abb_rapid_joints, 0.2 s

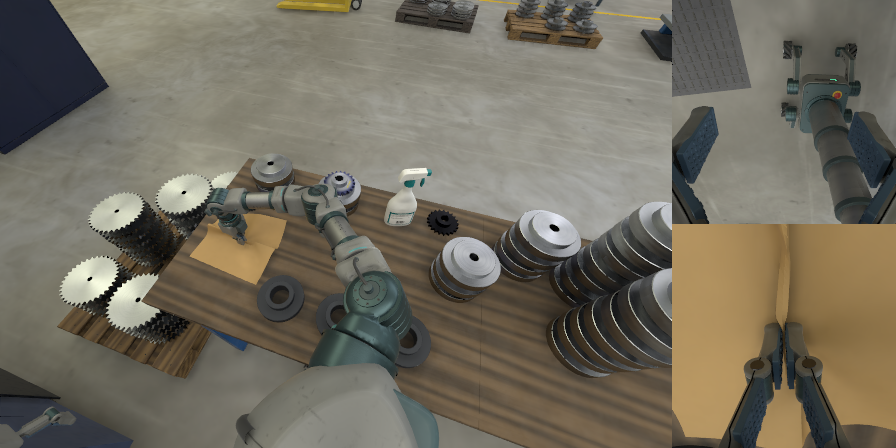R joints 66 45 -76 67 -104 80 -163, 567 -368 15, 0 0 -100, 7 -100 0, 2. L joints 127 42 -131 107 112 -70 51, 465 230 228, 0 0 -100, 0 -100 0, 96. Torso joints 473. Base. Head -63 55. Camera 21 -64 866, 26 -51 -82, -89 -46 0
T_ROB_R: MoveAbsJ [65.7,45.1,-76.1,67.2,-104.3,79.7,-162.8], vmax, fine, tool0;
T_ROB_R: g_MoveTo 1.6;
T_ROB_L: MoveAbsJ [126.7,42.4,-130.9,106.8,112.2,-69.8,50.8], vmax, fine, tool0;
T_ROB_L: g_MoveTo 96.0;
Set_torso [473.5];
Set_base [0.0,0.0,0.0];
Set_head [-62.6,55.1];

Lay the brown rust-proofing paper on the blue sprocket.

T_ROB_R: MoveAbsJ [67.0,46.1,-75.8,69.2,-103.6,81.6,-162.1], vmax, fine, tool0;
T_ROB_L: MoveAbsJ [126.8,42.4,-130.9,107.0,112.2,-69.8,50.8], vmax, fine, tool0;
Set_head [-62.5,55.0];
